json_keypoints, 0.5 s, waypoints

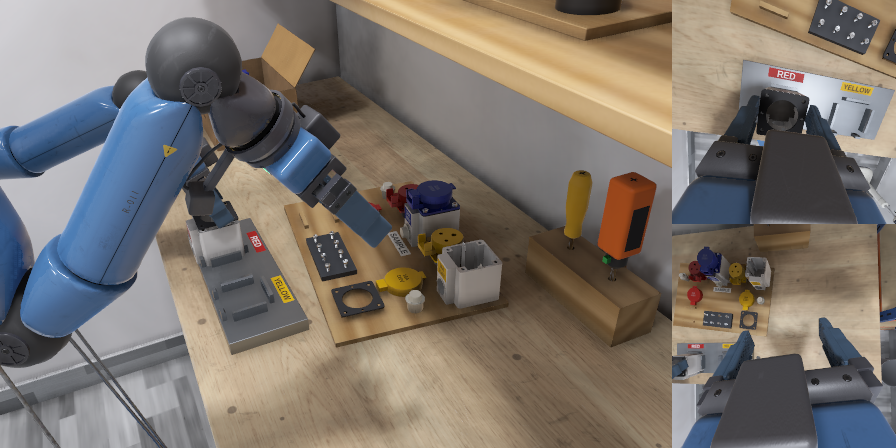R 461 -279 287, 58 8 -81, 14 -99 0, 94. L 377 107 109, 35 0 -94, 0 -100 0, 68. Base. Camera 264 -786 614, 28 79 -54, 92 -38 -7
{"right": {"points": [390.7, -288.5, 384.5, 452.7, -222.2, 287.5, 468.5, -335.1, 287.5]}, "left": {"points": [335.7, 107.0, 221.4, 377.5, 63.3, 108.8, 377.1, 151.1, 108.8]}, "base": [0.0, 0.0, 0.000]}

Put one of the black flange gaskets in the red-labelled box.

{"right": {"points": [390.8, -288.6, 384.5, 452.8, -222.3, 287.5, 468.6, -335.2, 287.4]}, "left": {"points": [335.9, 106.0, 217.3, 377.8, 63.4, 104.8, 377.4, 149.1, 104.8]}, "base": [-0.1, -0.1, 0.000]}
